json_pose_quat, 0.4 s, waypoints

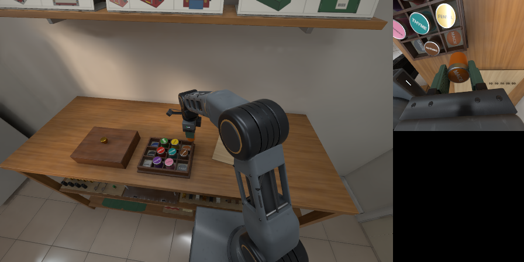R 479 262 1033, 0 0 -100, 100 -2 0, 40. Base. Camera 18 177 1569, 66 8 -75, 13 -99 0
{"arm": {"position": [0.479, 0.262, 1.033], "rotation": [0.002, 0.715, 0.699, 0.002], "gripper": 0.040}, "base": [0.000, 0.000, 0.000]}

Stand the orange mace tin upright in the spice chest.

{"arm": {"position": [0.468, 0.289, 1.012], "rotation": [0.000, 0.709, 0.705, 0.002], "gripper": 0.030}}
